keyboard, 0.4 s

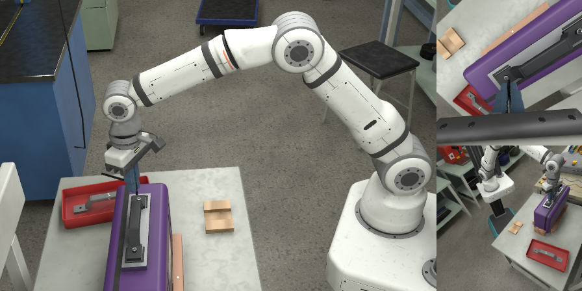R -208 784 934, 1 100 -1, -43 0 -90, 4. Base. Camera 1793, -1 59 81, 100 2 0

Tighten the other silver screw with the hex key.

> a3 f2 s2 q35 x4
